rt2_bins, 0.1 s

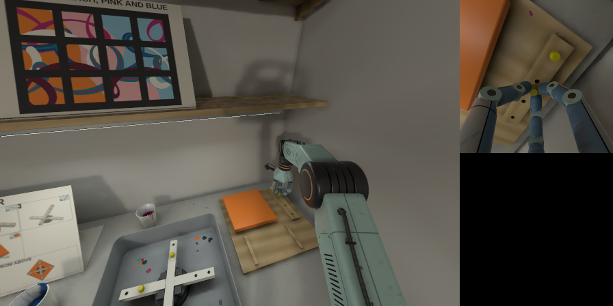R 559 -255 68, 0 -1 -100, -1 -100 1, 10, tips 0 -16 146, 9 6 147, -11 6 146. Base. Camera 69 181 613, 84 -28 -47, -32 -95 0

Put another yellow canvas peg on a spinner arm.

0 122 140 137 126 120 128 254 128 128 128 128 128 128 128 128 128 128 128 128
